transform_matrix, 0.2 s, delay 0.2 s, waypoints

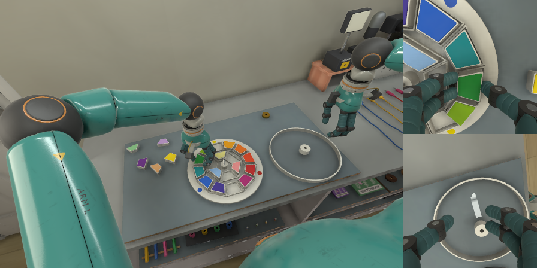R 385 -378 119, 0 0 -100, -94 34 0, 42, tips 0 -30 146, 12 29 147, -12 29 147. L 498 38 45, 0 0 -100, 60 80 0, 28, tips 0 22 145, 12 -22 146, -12 -23 146. Base. Camera 117 127 591, 65 -19 -73, -37 -93 -9
right matrix: -0.340 -0.940 -0.005 0.385 -0.940 0.340 0.000 -0.378 0.001 0.005 -1.000 0.119; gripper: 0.042; thumb: 0.000 -0.030 0.146; index: 0.012 0.029 0.147; middle: -0.012 0.029 0.147
left matrix: -0.800 0.600 -0.002 0.498 0.600 0.800 -0.005 0.038 -0.001 -0.005 -1.000 0.045; gripper: 0.028; thumb: 0.000 0.022 0.145; index: 0.012 -0.022 0.146; middle: -0.012 -0.023 0.146
base: 0.000 0.000 0.000

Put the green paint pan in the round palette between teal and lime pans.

right matrix: -0.351 -0.936 -0.007 0.386 -0.936 0.351 0.001 -0.378 0.001 0.007 -1.000 0.119; index: 0.012 0.028 0.147
left matrix: -0.800 0.600 -0.001 0.498 0.600 0.800 -0.004 0.038 -0.001 -0.004 -1.000 0.045; gripper: 0.013; thumb: 0.000 0.020 0.145; index: 0.012 -0.020 0.146; middle: -0.012 -0.021 0.146
base: -0.001 0.000 0.000
